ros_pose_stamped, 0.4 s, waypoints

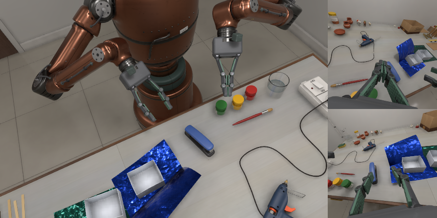R 548 -210 180, 79 21 -57, 26 -97 1, 64. L 619 23 225, 72 -37 -59, -45 -89 0, 0. Camera 1038 -330 935, -54 15 -83, 42 90 -10
right_pose: {position: {x: 0.5485, y: -0.2100, z: 0.1796}, orientation: {x: -0.879, y: -0.117, z: -0.459, w: 0.057}}
right_gripper: {position: 0.0645}
left_pose: {position: {x: 0.6194, y: 0.0234, z: 0.2249}, orientation: {x: 0.868, y: -0.209, z: 0.438, w: 0.106}}
left_gripper: {position: 0.0000}

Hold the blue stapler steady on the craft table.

right_pose: {position: {x: 0.5465, y: -0.1376, z: 0.1064}, orientation: {x: -0.887, y: -0.116, z: -0.443, w: 0.058}}
left_pose: {position: {x: 0.6530, y: -0.0552, z: 0.1706}, orientation: {x: 0.877, y: -0.202, z: 0.424, w: 0.101}}
